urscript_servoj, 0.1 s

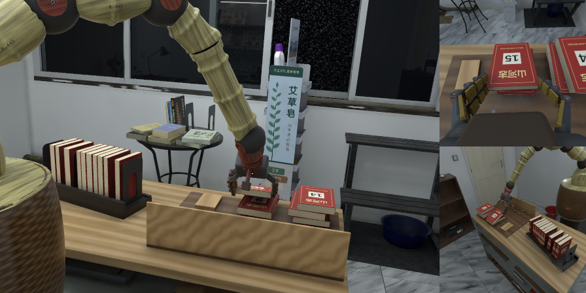R joints 51 52 22 75 84 28 -124, 620 -524 101, 63 -3 -78, -5 -100 0, 112. Torso joints 404. Base. Camera -595 -602 588, 95 15 -27, 17 -98 5
servoj([0.8929, 0.8992, 0.3790, 1.3042, 1.4589, 0.4922, -2.1593])
rq_move(38)
set_torso([0.404])
set_base([0.000, 0.000, 0.0000])

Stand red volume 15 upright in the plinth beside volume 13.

servoj([0.8434, 0.9559, 0.1782, 1.3565, 0.9905, 0.4441, -1.6615])
rq_move(57)
set_base([0.000, 0.000, -0.0002])
